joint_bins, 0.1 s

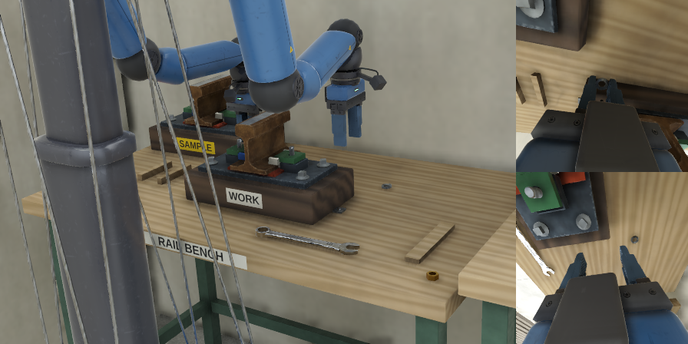R joints -6 7 96 0 -103 -86, 478 -175 153, 0 0 -100, 100 3 0, 62. L joints -9 18 72 0 -89 9, 537 148 97, 0 1 -100, 0 -100 -1, 22. Torso joints 812. Base. Camera -894 -942 631, 76 57 -33, 58 -81 -8

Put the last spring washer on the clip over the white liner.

128 128 128 128 128 128 167 128 128 128 128 128 128 37 128 128 129 129
